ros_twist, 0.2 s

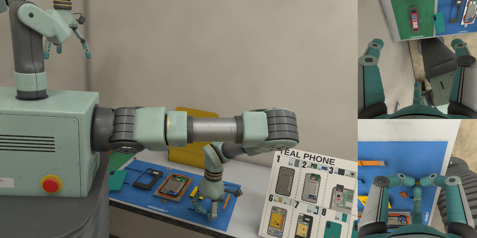R 206 -487 7, 0 0 -100, -59 81 0, 12, tips 0 -14 132, 12 7 133, -12 7 133. L 466 46 494, 0 0 -100, 0 -100 0, 142, tips 0 82 147, 71 -41 147, -71 -41 147. Base. Camera -669 -278 666, 94 -9 -33, -7 -100 7

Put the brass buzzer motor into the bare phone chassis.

right_twist: {linear: {x: 0.000, y: 0.000, z: 0.000}, angular: {x: 0.00, y: 0.00, z: 0.00}}
right_gripper: {position: 0.002}
right_thumb: {thumb_x: 0.000, thumb_y: 0.025, thumb_z: 0.000}
right_index: {index_x: -0.024, index_y: -0.018, index_z: -0.001}
right_middle: {middle_x: 0.022, middle_y: -0.016, middle_z: 0.000}
left_twist: {linear: {x: 0.000, y: 0.000, z: 0.000}, angular: {x: 0.00, y: 0.00, z: 0.00}}
left_gripper: {position: 0.142}
left_thumb: {thumb_x: 0.000, thumb_y: 0.000, thumb_z: 0.000}
left_index: {index_x: 0.000, index_y: 0.000, index_z: 0.000}
left_middle: {middle_x: 0.000, middle_y: 0.000, middle_z: 0.000}
cmd_vel: {linear: {x: 0.000, y: 0.000}, angular: {z: 0.00}}
